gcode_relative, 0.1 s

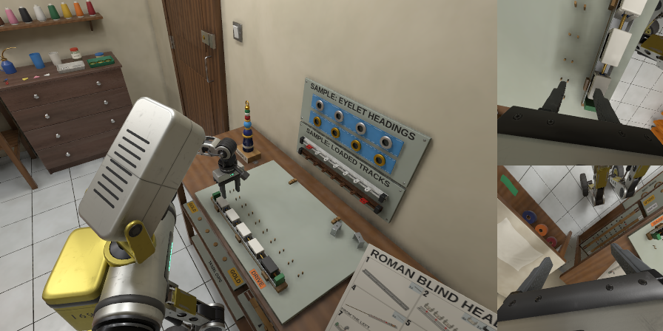R 270 -299 315, 0 0 -100, 0 100 0, 110. L 263 401 97, 2 -1 -100, -88 -47 -1, 52. Base. Camera 259 -367 862, 8 77 -64, 99 -11 -1

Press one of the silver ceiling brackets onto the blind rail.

T2 G91 G1 X22.1 Y-10.9 Z0.3 A-0.4 B-0.4 C0.6 S52.3
